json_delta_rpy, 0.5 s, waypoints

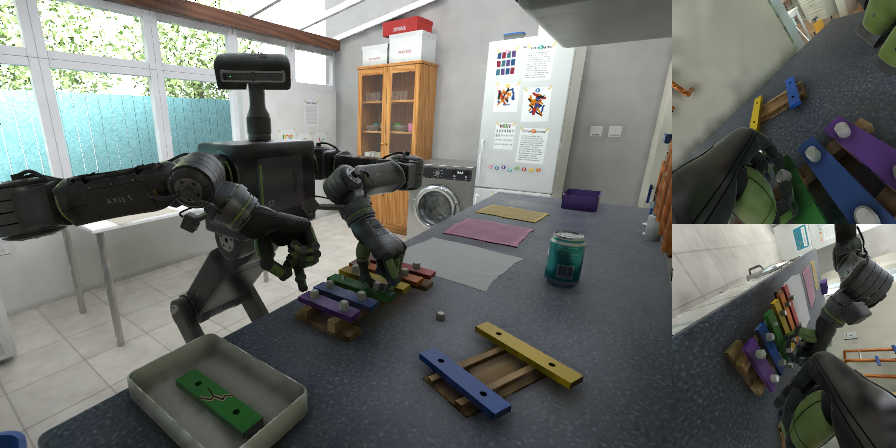R 442 -291 102, 57 -3 -82, 3 100 -1, 0, tips 21 44 81, 17 48 125, 6 44 74, -10 40 66, -22 38 60. L 488 -129 40, 8 -2 -100, -98 18 -8, 3, tips 18 -33 106, 19 -59 109, 7 -45 63, -10 -43 55, -22 -42 51. Base. Camera 813 -671 352, -60 75 -28, 79 62 0

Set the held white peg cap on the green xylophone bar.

{"right": {"position": {"x": 0.1, "y": 0.1, "z": 0.0}, "thumb": {"thumb_x": 0.0, "thumb_y": 0.1, "thumb_z": -0.1}, "index": {"index_x": 0.0, "index_y": 0.0, "index_z": 0.3}, "middle": {"middle_x": 0.1, "middle_y": -0.7, "middle_z": -0.1}, "ring": {"ring_x": -0.2, "ring_y": -0.7, "ring_z": 0.2}, "little": {"little_x": -0.6, "little_y": -0.3, "little_z": 0.2}}, "left": {"position": {"x": 0.2, "y": 0.2, "z": 0.0}, "grip": 0.16, "thumb": {"thumb_x": -0.4, "thumb_y": 9.8, "thumb_z": 1.3}, "index": {"index_x": -1.3, "index_y": -10.2, "index_z": -0.5}, "middle": {"middle_x": 0.0, "middle_y": 1.0, "middle_z": 3.0}, "ring": {"ring_x": 0.0, "ring_y": 1.0, "ring_z": 2.0}, "little": {"little_x": 0.0, "little_y": 1.0, "little_z": 1.0}}, "base": {"forward": -0.1, "left": -0.1, "turn_left": 0.0}}
